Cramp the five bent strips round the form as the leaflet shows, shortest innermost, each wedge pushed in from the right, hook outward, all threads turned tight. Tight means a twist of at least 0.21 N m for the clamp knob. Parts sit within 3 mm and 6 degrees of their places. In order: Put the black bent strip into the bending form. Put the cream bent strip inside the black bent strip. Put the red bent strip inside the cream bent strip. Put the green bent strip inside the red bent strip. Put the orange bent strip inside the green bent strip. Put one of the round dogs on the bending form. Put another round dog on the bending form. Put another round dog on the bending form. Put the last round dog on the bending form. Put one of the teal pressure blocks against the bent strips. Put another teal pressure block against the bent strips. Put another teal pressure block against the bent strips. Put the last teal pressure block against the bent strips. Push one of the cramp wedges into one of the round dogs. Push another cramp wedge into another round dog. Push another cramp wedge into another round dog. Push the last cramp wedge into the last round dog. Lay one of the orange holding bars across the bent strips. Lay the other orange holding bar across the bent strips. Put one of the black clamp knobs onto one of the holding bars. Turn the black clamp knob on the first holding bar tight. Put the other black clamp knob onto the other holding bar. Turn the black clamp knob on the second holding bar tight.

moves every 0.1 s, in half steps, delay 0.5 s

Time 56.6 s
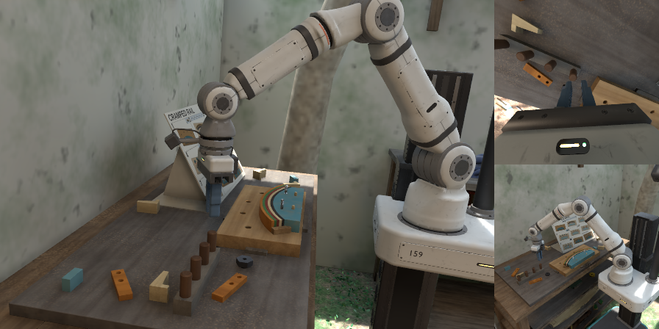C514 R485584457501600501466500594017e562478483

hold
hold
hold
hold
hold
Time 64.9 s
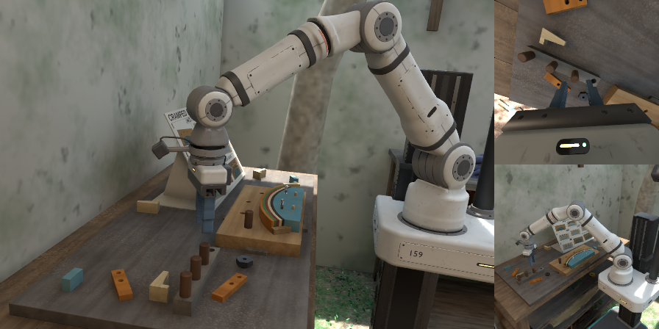C514 R483585441500600501466500594035e559483475

hold
R504516499
R509532498
R506542498
R502540499
R500534500
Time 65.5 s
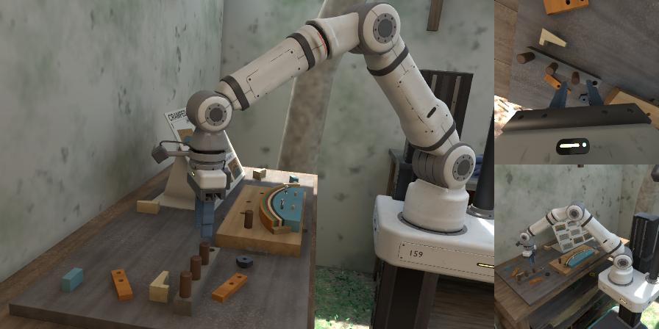C514 R483586441500600500466500594035e559484475

R500524500
R501512502
hold
hold
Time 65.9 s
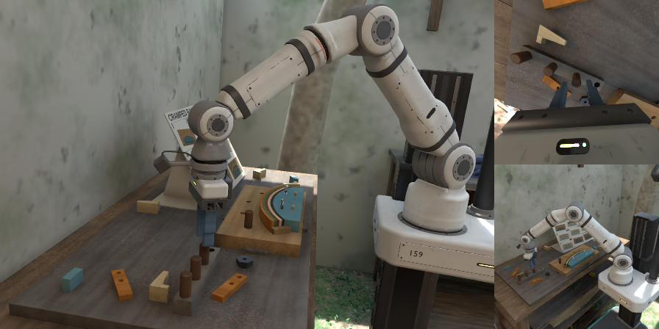C514 R484592441500600500466500594035e558485474

hold
R500498500500498500464
hold
R500500500500500500500
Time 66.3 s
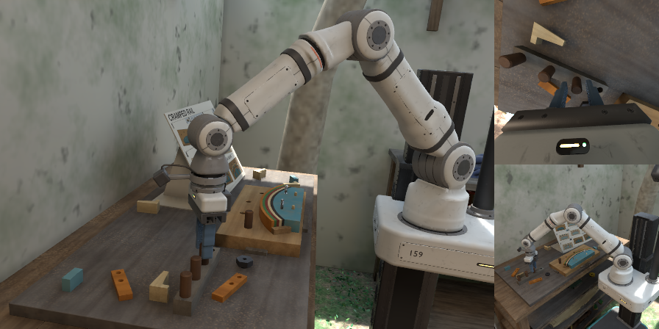C514 R484597441500600500466500594035e556487473

R500500500
hold
hold
R500492500
R500480500
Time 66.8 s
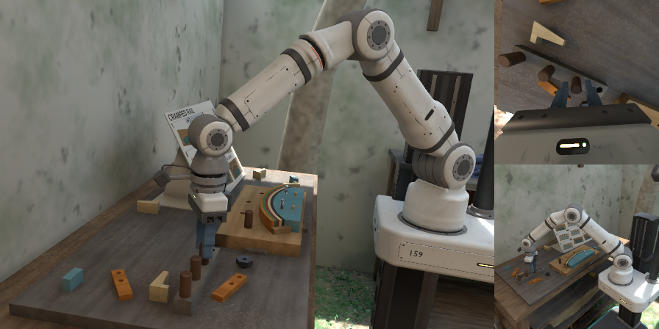C514 R484597441500600500465500594027e556487473

R500464500
R501452502
R504444512500502500500
R509444531500504500500
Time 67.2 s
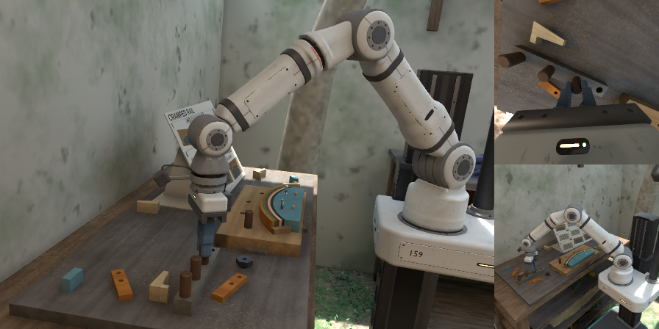C514 R484597441500600500465500594018e556487473

R516452561500508500500
R524468590499512498500
R529482609499518498500
R530492618502520499500
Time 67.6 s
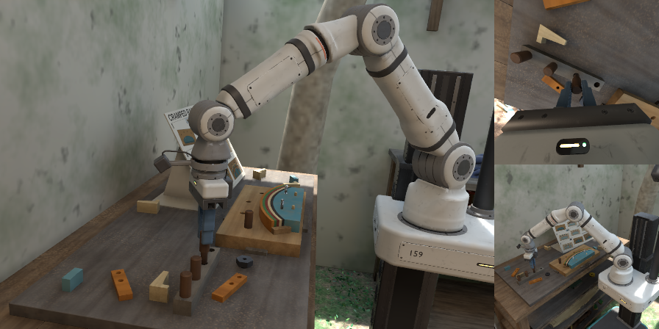C514 R484589441500600500466500594018e558484474

R532494620503520500500
R532496620502520499500
R532496620500520500500
R532498620500520500500
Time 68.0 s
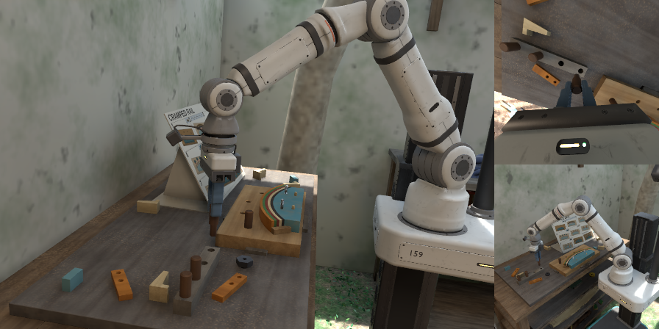C514 R488580456500600499472501596018e564477482

R531500615502518499500
R529504609502516499500
R523514589503512500500
R518528562503508500500
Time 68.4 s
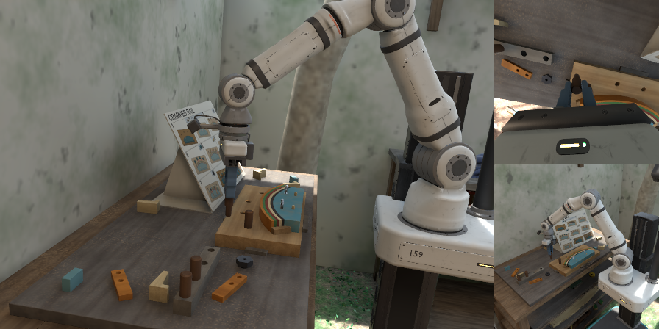C514 R494579481500600499487501599018e571470494

R510534535
R502534516
R500524503500500500500
hold
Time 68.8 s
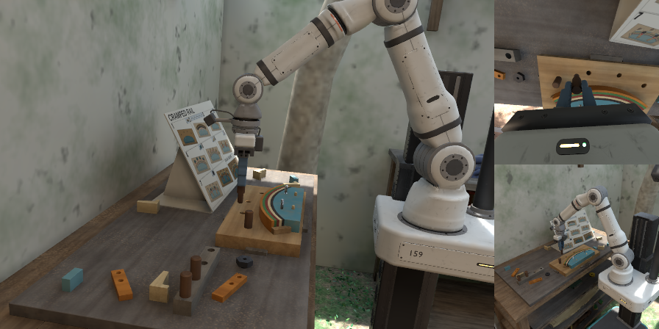C514 R500580505500600499500501600018e576466504

hold
R500500500
hold
R500506500
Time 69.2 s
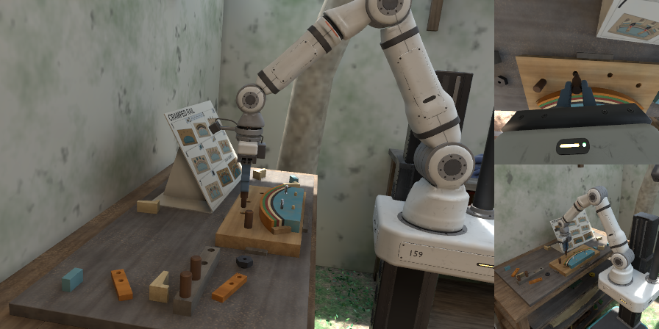C514 R502587512500600500502500600018e575467507

R500514497
R500522497498500501500
R500524497
R500522500
R500520500
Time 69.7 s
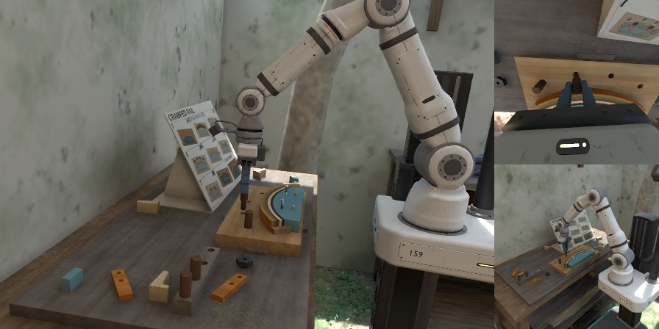C514 R502587512500600500502500600018e574468507

R500520500
R500520500
R500514500
R500506500
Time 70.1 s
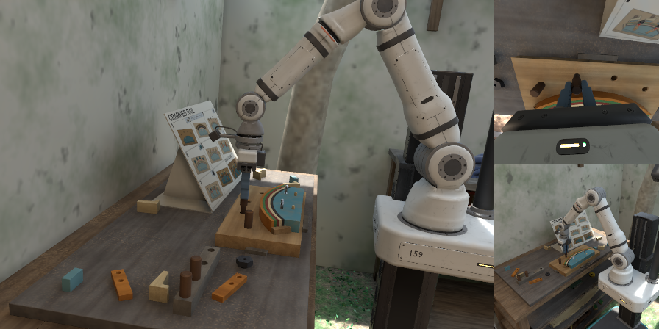C514 R502591512500600499502501600018e572469507

hold
hold
R500502500500500500517
hold
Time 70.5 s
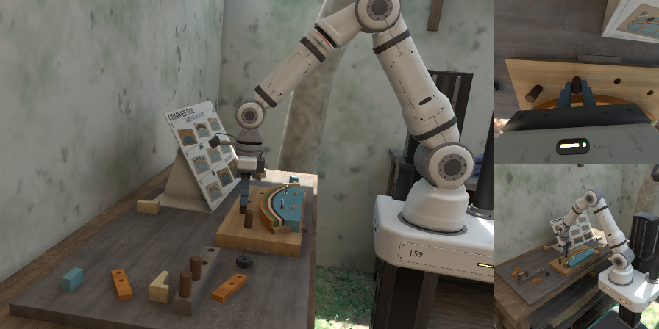C514 R502596512499600499502501600018e569471507

hold
hold
hold
hold
R500492500
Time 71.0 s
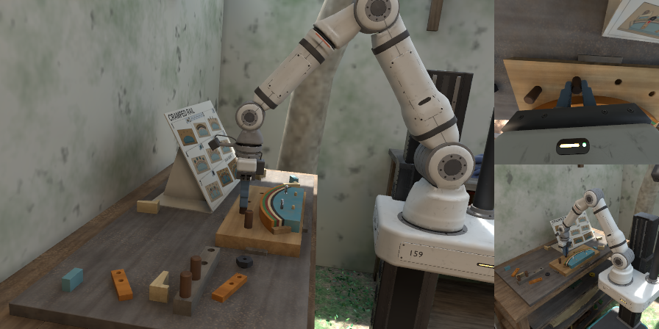C514 R502596511499600499502501600022e568471507

R500478500
R500462497
R498448491
R492444473500496500500
R483450442500490500500
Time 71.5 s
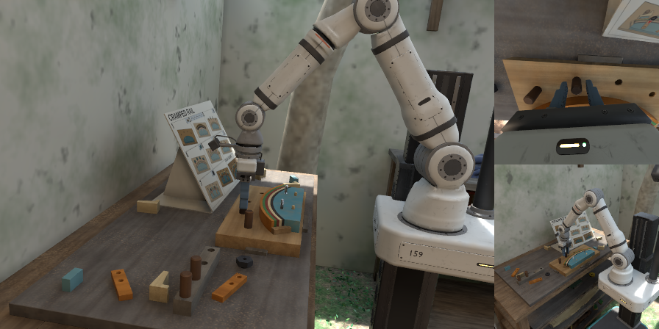C514 R502597512499600499502501600035e568471507

R477466411502484499500
R470478389500476500500
R467488379500472500500
R468494376500470500500
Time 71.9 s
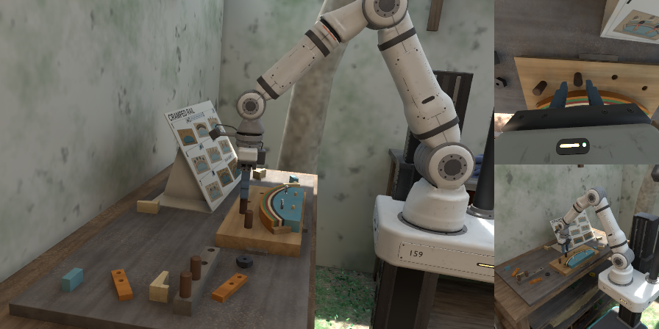C514 R502588510499600499502501600035e573468507

R468496376500470500500
R468496376497470500500
R468496376497470500500
R466496374500470500500
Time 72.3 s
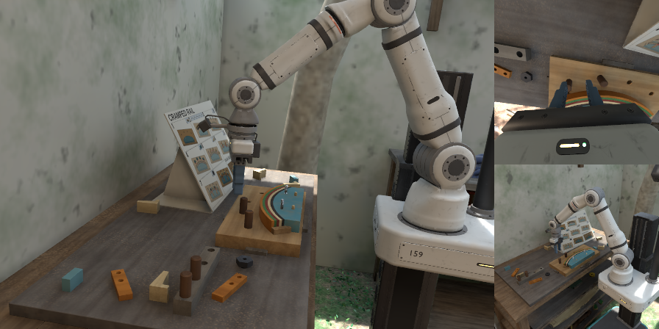C514 R496581490499600500488500599035e574468500

R468498376500470500500
R467500379498472501500
R470508392498476501500
R476518410498484501500
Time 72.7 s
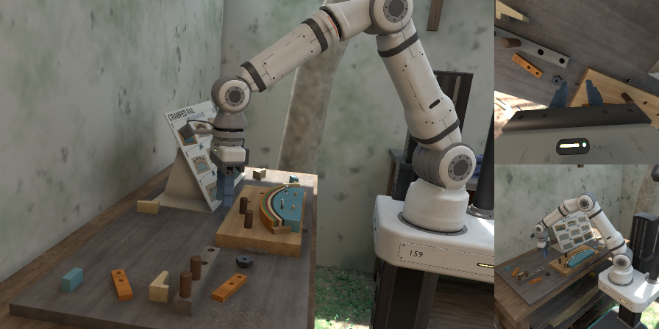C514 R490580464500600500467500594035e568472489

R482526438500492500500
R491528469500496500500
R497522490
hold
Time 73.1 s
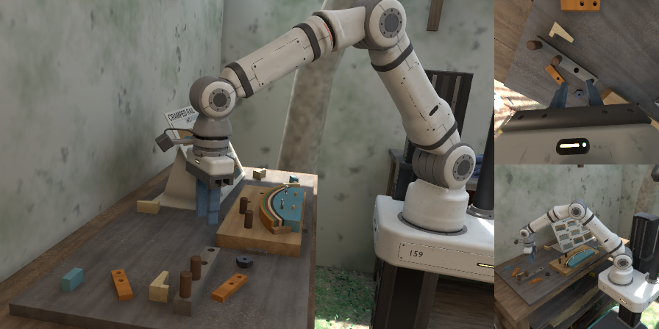C514 R483580438500600500447500585035e561481476

R500502500
hold
hold
R504516499
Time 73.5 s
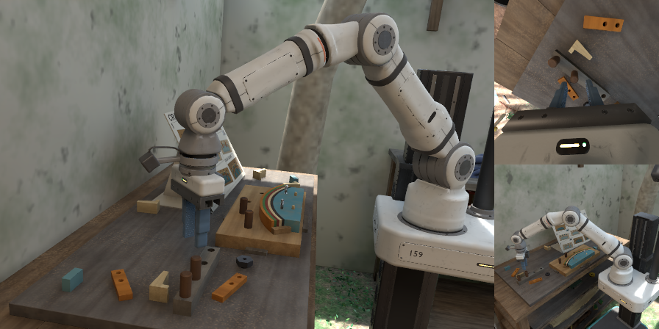C514 R480586426500600501442500582035e556489468

R508532497
R508544497499500498500
R504542499
R500534500
R500524500
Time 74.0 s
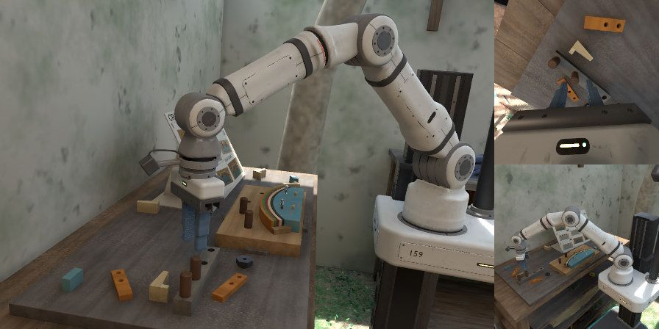C514 R480586426500600500442500582035e556490467

R500512500
hold
hold
hold
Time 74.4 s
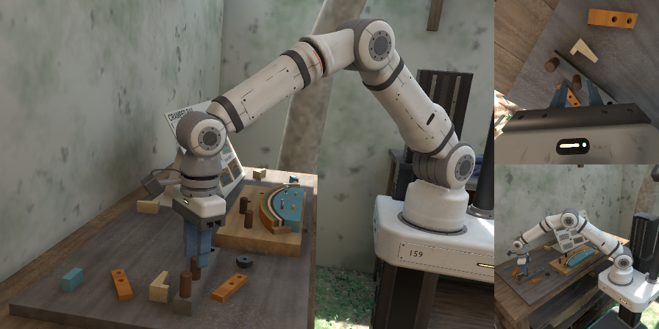C514 R481595426500600500442501582035e554492466

hold
R500500500500500500464
hold
hold
hold
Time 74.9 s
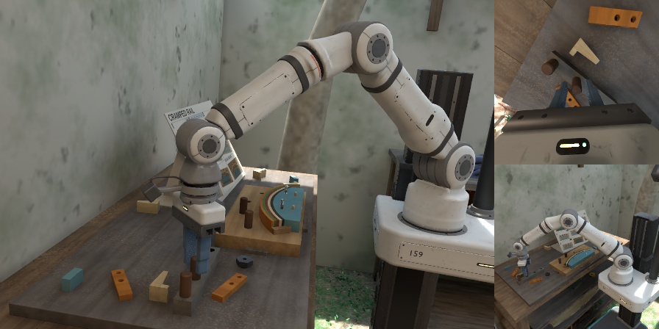C514 R481597426500600500442501582035e554493466

hold
hold
R500488500
R501468502
R502440506
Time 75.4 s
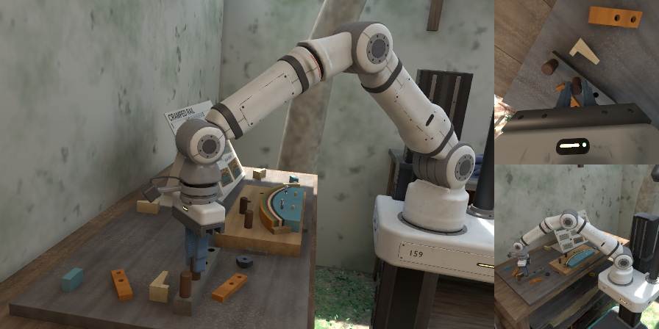C514 R481597426500600500442501582019e553493466

R504416512500502500500
R508410534500508500500
R516422563500514500500
R522444594500520500500
R525466614502526499500
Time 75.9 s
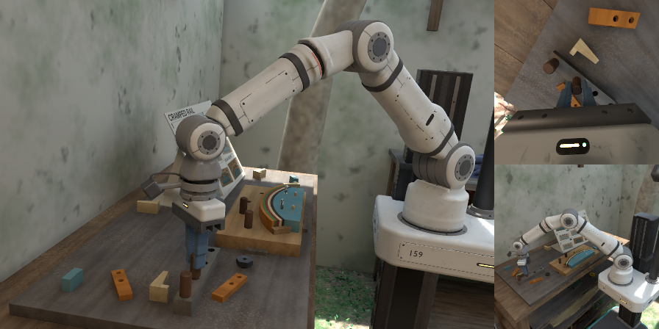C514 R481595426500600500442501582018e554492466

R529482626502528499500
R529492629502530499500
R531494628500530500500
R531496628500530500500
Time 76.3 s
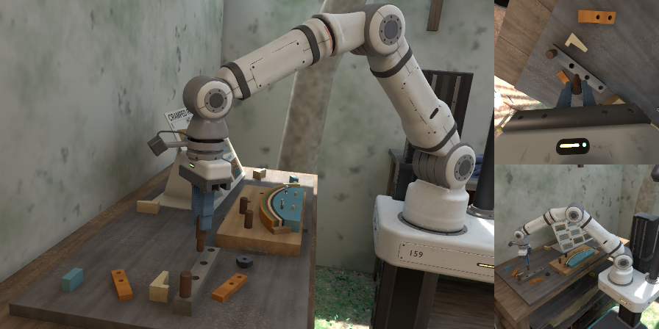C514 R483578433500600499447501585018e561483473

R530496631502530499500
R529496629502530499500
R529498629502530499500
R531498628503530500500
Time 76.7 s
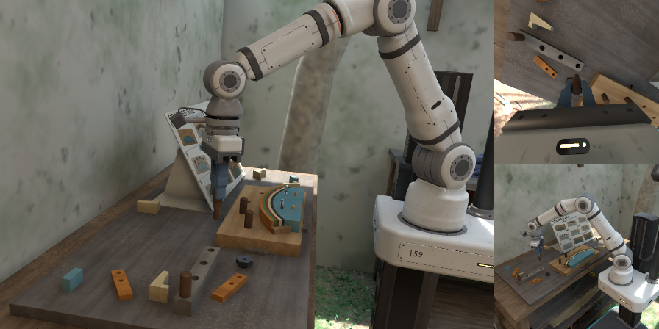C514 R489572459500600499465501594018e569472486

R529500629503530500500
R528504628502530499500
R527514623502528499500
R525526614500524500500
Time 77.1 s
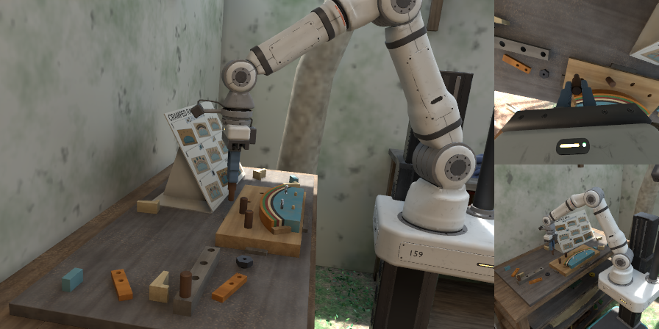C514 R495571486500600499486501599018e576467498

R521542593500518500500
R512560561502512499500
R506562531
R501548512
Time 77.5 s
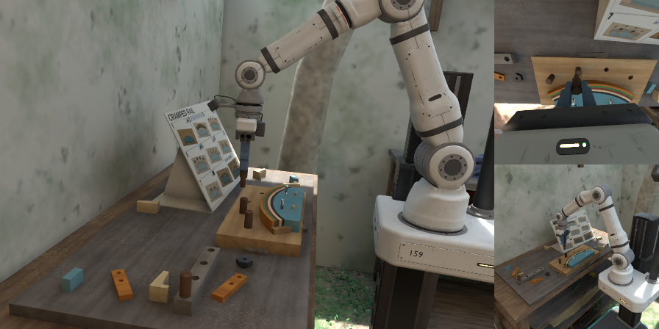C514 R501572514500600499508501600018e581464507

R500528503
hold
hold
hold
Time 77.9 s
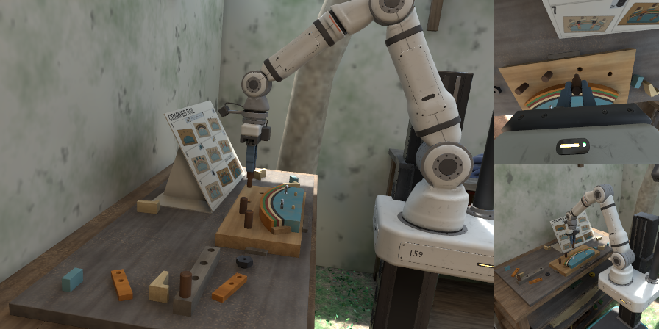C514 R505580534500600499522501597018e579466515

R499510498
R499520498
R499524498
R499522498
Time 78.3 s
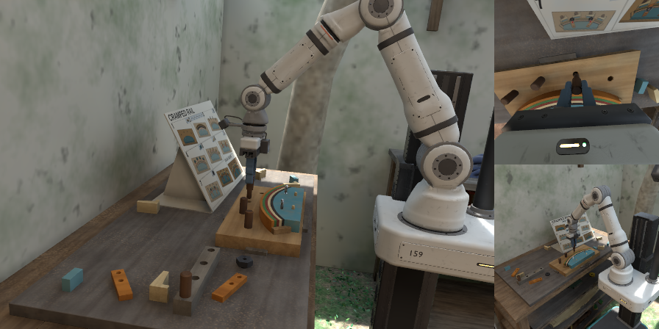C514 R505587535501600500523500597018e575468517

R500522500
R500522500
R500520500
R500518500
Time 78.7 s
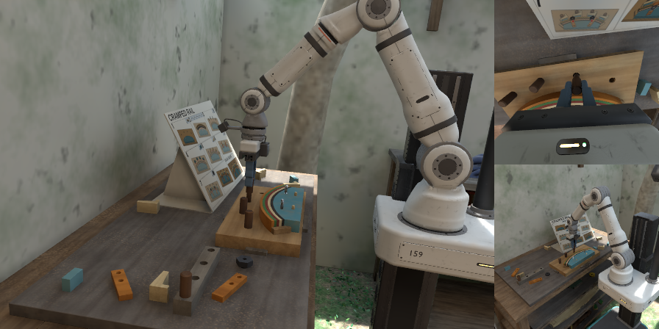C514 R505590535501600500523500597018e574469517

hold
hold
R500502500
hold
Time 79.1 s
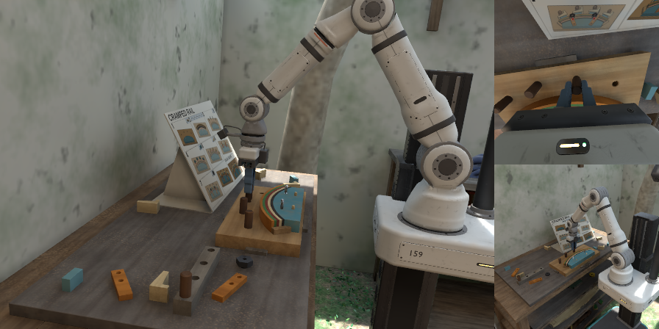C514 R505595535501600500523500597018e571471518

R500502500500500500518
hold
hold
hold
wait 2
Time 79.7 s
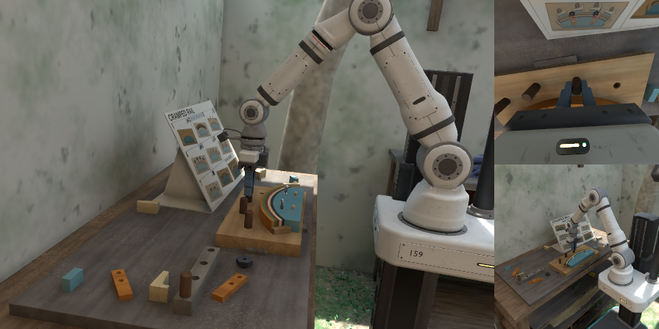C514 R505596535501600500523500597018e569471518

R500496500
R500484500
R499468498
R498454491
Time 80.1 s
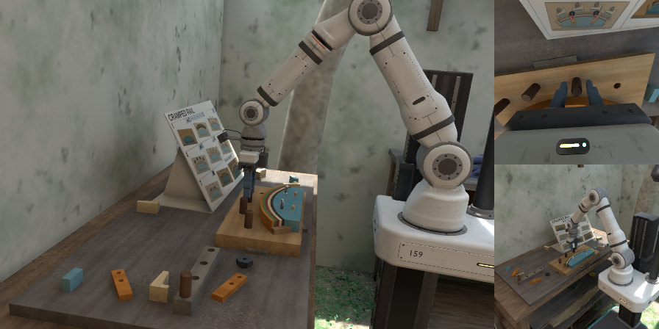C514 R505597535501600500523500597036e569472518

R494444476
R489448443500494500500
R480460409500488500500
R472476382500480500500
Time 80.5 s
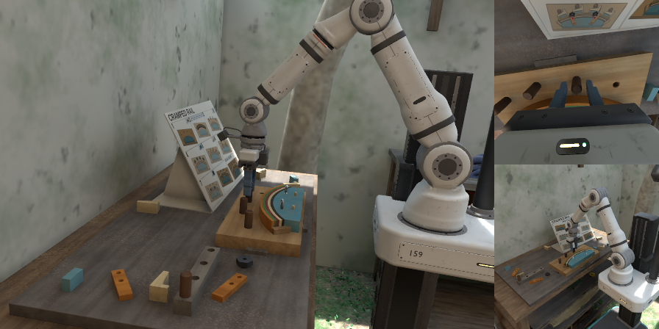C514 R505595535501600500523500597036e570471518

R469486372500474500500
R469494368498470501500
R469496368498470501500
R469496368498470501500
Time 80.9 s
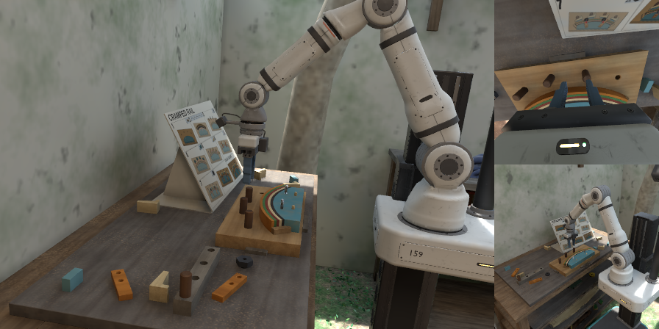C514 R504584526500600500520500598036e576467514

R469496368500470500500
R469496368500470500500
R467498366498470501500
R469498368497468500500
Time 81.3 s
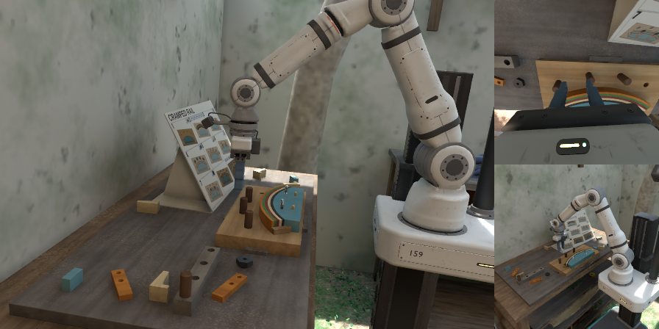C514 R497581499500600500501500600036e574467503

R469498368497468500500
R469498368500470500500
R467498366500472500500
R467500369498472501500
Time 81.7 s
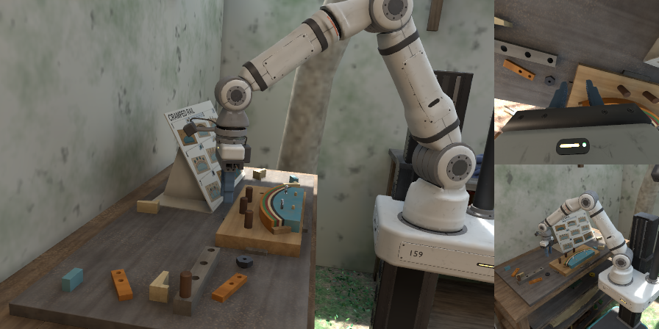C514 R491580471500600501479499598036e569471492

R468506373498474501500
R473512390498480501500
R478520409498488501500
R486526445
